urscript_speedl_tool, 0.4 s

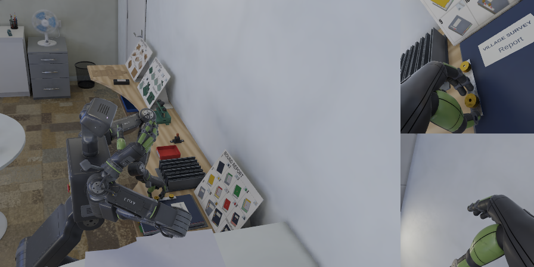R -145 606 1071, 4 -56 83, 90 -34 -27, 96, tips 15 -12 123, 21 106 124, 4 106 125, -13 107 122, -28 104 102. L -91 1267 1515, 1 100 1, -87 1 -50, 35, tips 16 -22 124, 24 -72 125, 6 -72 125, -9 -40 59, -21 -40 53. Base. Camera 2117, 5 50 87, 99 -10 0

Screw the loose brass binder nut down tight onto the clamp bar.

speedl(in_tool([-0.001, 0.003, -0.003, 0.00, 0.00, 0.00]), a=5) # right
rq_move(0) # right
set_thumb([0.000, 0.000, 0.000]) # right
set_index([0.000, 0.000, 0.000]) # right
set_middle([0.000, 0.000, 0.000]) # right
set_ring([0.000, 0.000, 0.000]) # right
set_little([0.000, 0.000, 0.000]) # right
speedl(in_tool([0.004, -0.002, -0.002, 0.00, 0.00, -2.16]), a=5) # left
rq_move(157) # left
set_thumb([0.000, 0.000, 0.000]) # left
set_index([0.001, 0.002, 0.000]) # left
set_middle([0.003, -0.001, 0.002]) # left
set_ring([0.000, 0.000, 0.007]) # left
set_little([-0.001, 0.000, 0.006]) # left
set_base([0.000, 0.000, 0.000])
